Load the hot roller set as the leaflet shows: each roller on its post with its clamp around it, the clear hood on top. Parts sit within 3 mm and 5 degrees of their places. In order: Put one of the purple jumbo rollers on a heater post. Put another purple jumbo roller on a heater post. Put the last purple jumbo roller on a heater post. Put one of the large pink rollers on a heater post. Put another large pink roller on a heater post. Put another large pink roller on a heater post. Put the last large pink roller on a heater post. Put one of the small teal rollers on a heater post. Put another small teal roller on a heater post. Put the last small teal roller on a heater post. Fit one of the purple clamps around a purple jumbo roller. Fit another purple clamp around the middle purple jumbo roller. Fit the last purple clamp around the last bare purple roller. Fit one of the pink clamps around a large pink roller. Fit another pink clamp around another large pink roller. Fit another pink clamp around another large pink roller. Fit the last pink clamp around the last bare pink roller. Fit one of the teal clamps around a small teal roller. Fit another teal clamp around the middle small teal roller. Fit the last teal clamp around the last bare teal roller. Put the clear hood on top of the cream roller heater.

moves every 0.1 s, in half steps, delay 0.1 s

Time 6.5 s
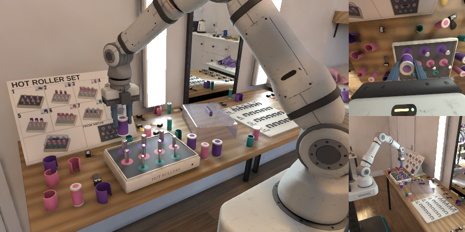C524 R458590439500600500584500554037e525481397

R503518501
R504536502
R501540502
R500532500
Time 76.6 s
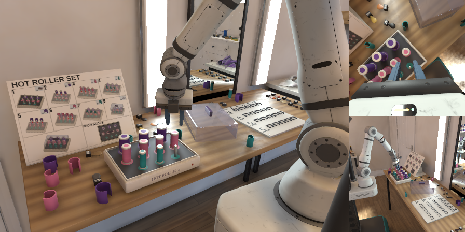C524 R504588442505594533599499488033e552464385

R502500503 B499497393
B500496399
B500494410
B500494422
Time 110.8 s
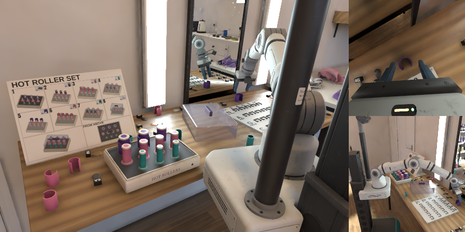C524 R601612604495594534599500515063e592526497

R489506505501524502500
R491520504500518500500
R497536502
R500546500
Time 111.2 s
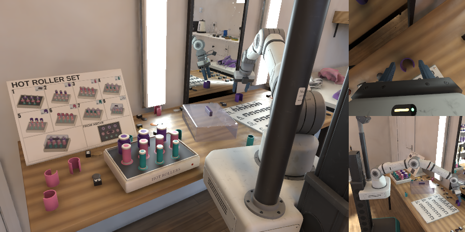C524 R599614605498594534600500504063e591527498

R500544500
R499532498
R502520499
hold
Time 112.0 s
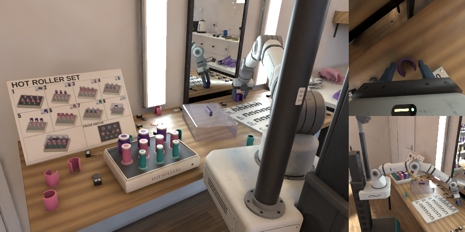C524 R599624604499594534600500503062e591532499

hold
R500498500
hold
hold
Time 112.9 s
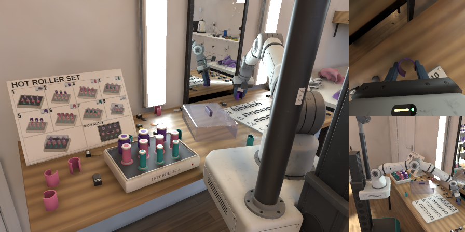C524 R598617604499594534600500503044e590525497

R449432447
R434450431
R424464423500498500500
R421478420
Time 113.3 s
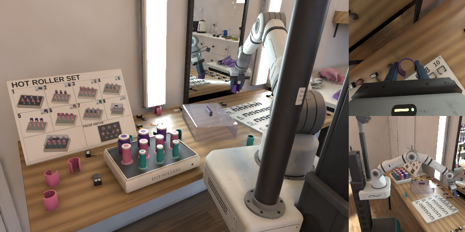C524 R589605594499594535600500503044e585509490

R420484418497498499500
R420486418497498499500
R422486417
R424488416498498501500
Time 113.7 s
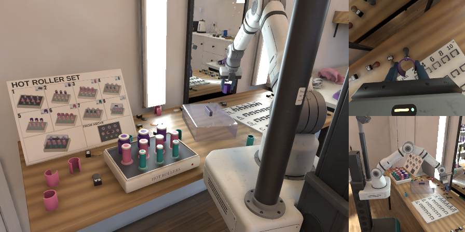C524 R572601577499594535600499505044e576494480

R424488416
R425488415498498501500
R427486414500496500500
R429486413
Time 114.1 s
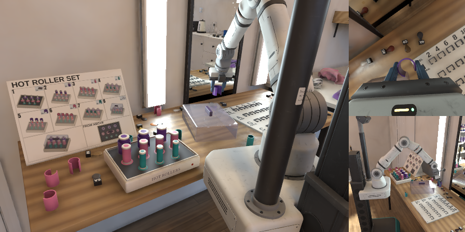C524 R556599559498594534600500506044e569483469

R428488411
R428488411498498501500
R429486410
R433486408498498501500
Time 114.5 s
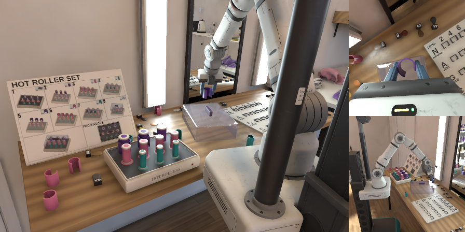C524 R540596540498594535600499508044e562476457

R434488407
R434488407498498501500
R436488406
R438488405499496498500
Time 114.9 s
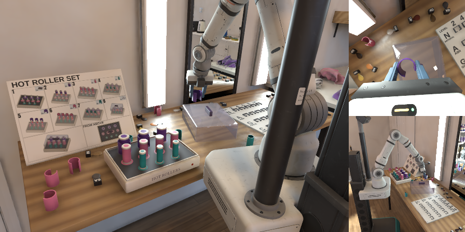C524 R526593521497594534600500509044e558470445

R438488405
R438488405498498501500
R441488402
R443488401498498501500
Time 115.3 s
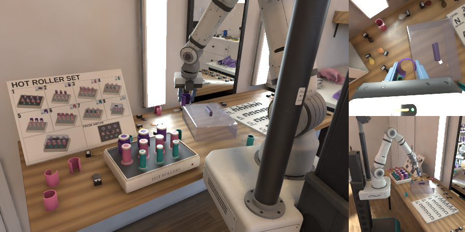C524 R513591501497594534599499510044e554466433

R443488401
R443490401498498501500
R445494402
R450500409
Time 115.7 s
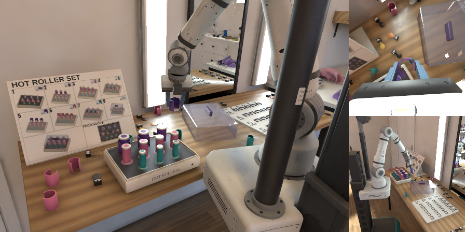C524 R499588477497594534599499512044e552463421

R456508421497498499500
R467516443
R477522465
R489520483
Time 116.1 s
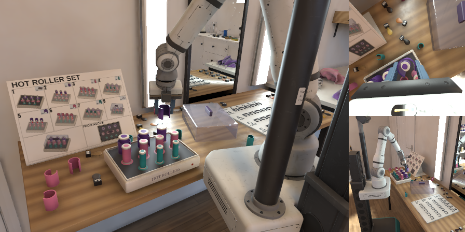C524 R492589463497594534599499513044e549464417

hold
hold
R500500500
hold
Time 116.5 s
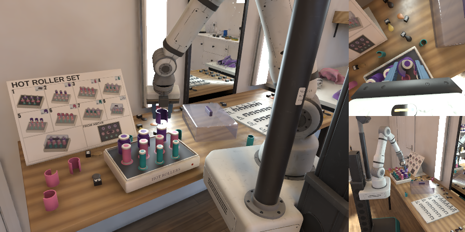C524 R490592461497594533599499513044e546465418

R498506501
R501518502
R501528502501498502500
R500530500
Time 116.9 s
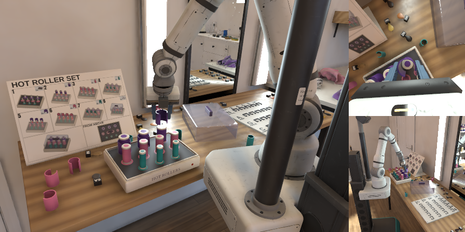C524 R490595461497594533599499513044e544466419

R499534498
R499544498
R500552500
R500554500
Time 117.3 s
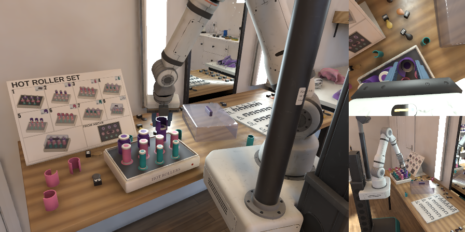C524 R490602461496594534599500513044e539468421

R500548500
R500536500
R502522499498500501500
hold
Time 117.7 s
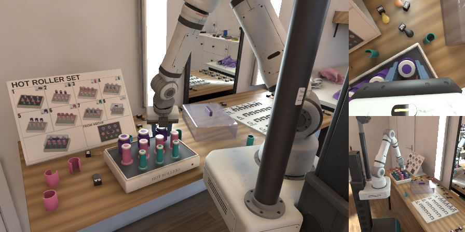C524 R490612461496594534599500513044e531473424

hold
R500502500499500498500
hold
hold
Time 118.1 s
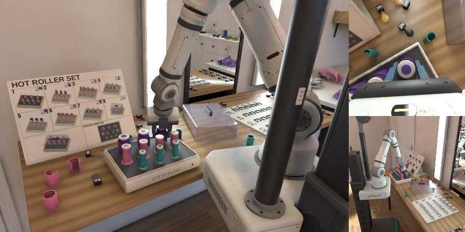C524 R490612461496594533599500513044e531474425

hold
R500502500500500500512
hold
hold
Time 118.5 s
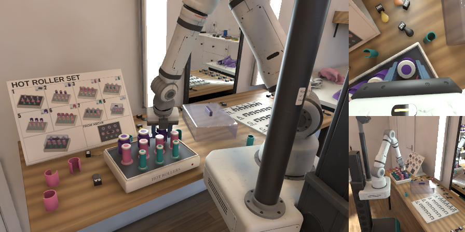C524 R490613461496594534599500513051e530474425

hold
R500490500
R500476500
R500456500
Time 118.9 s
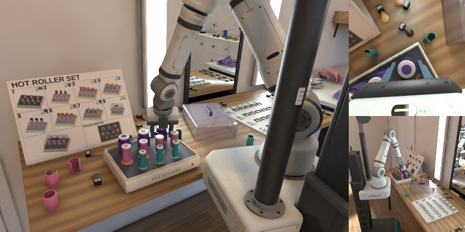C524 R490611461496594533599500513056e532473424

R499434498498498501500
R485420491496494501500
R464416481493490497500
R436434468491488497500
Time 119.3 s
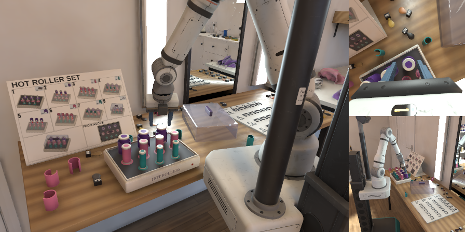C524 R488597460495595531599500516056e541468420

R418460458489486498500
R407486453489484498500
R403502451489482498500
R402514449488482496500
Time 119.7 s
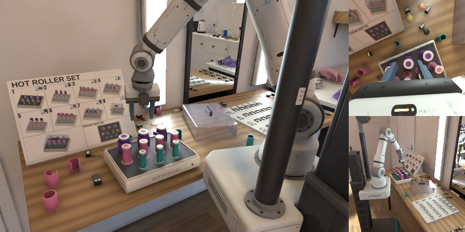C524 R470590451494597523596500527056e539468417

R403520451488482496500
R405522452488482496500
R406522451488482496500
R406526451488482496500
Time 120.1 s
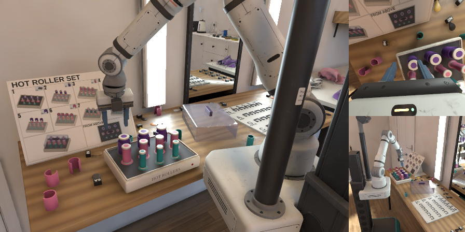C524 R447594439495599513591499541056e521478416

R409530452488484496500
R411534455488484496500
R414540456491484497500
R425546463493488497500
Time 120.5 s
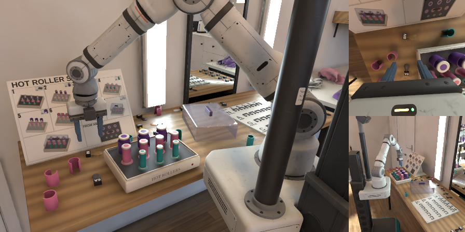C524 R428602430498600504586500552056e506492414

R443548471493490497500
R464544481494492499500
R482538490497496499500
R492526495
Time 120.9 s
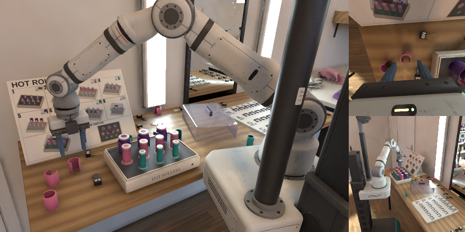C524 R419611425500600501583500556056e497503414

hold
hold
hold
hold
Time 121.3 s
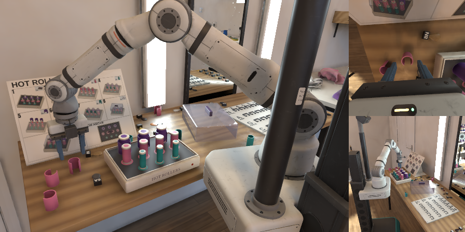C524 R419613425500600501583500556056e497504414

R501516502
R501532502499502498500
R501544502
R500546500
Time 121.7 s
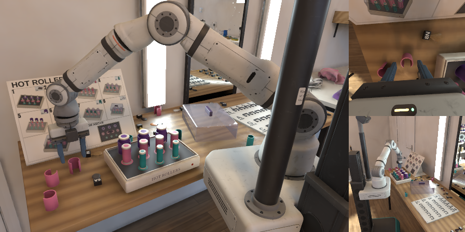C524 R419618425501600500583499556056e495507414

R502536499
R500522500
R500508500
R500502500
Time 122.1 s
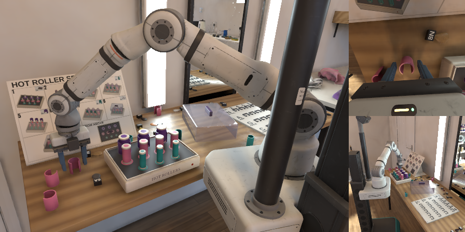C524 R419624425501600500583500556056e493510414

hold
R500500500498500501472
hold
hold
hold
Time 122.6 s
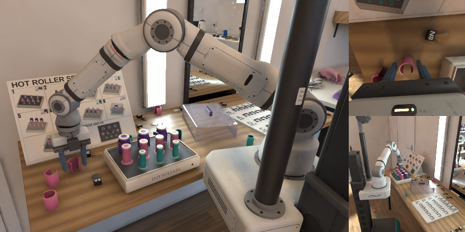C524 R419624425500600499583500556048e493510415

hold
hold
R500496500
R500482500
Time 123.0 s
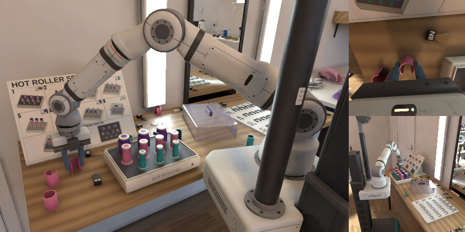C524 R419624425500600499583500556036e493510415

R502464499
R512438500
R526420500
R550412500
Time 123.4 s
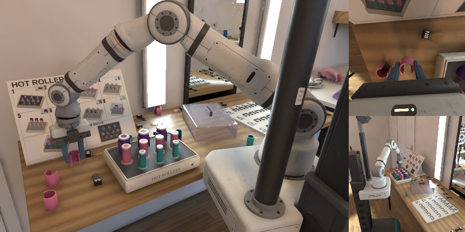C524 R421612425500600499583501556036e499502414

R572418501502502499500
R588430500
R598442500501502497500
R604452502
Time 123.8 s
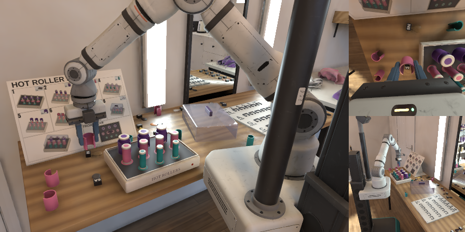C524 R436598425499600500584500555036e510488413

R605458500
R595470500499502498500
R581482500
R555502500
